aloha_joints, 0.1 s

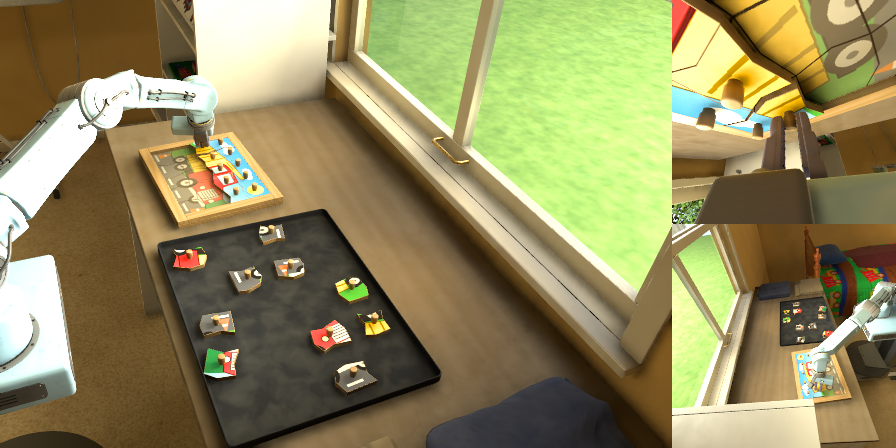R joints -53 71 -28 46 33 58 116, 597 557 808, 14 38 -91, -94 35 0, 13. Torso joints 469. Base. Camera 254 -912 1689, 37 70 -61, 91 -41 7
[-0.924, 1.247, -0.486, 0.810, 0.568, 1.010, 2.028, 0.18, 0.469, 0.000, 0.000, 0.000]

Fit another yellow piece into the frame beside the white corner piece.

[-0.918, 1.258, -0.485, 0.796, 0.568, 1.010, 2.029, 0.13, 0.469, 0.000, 0.000, 0.000]
